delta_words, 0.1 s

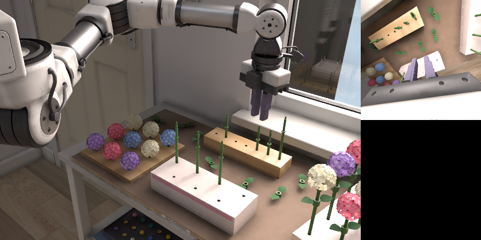R 192 428 812, -1 100 0, 60 1 -80, 18. Base. Camera 1408, 0 48 88, 100 0 0

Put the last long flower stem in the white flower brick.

R right 47 up 1 away 34 tipaway 0
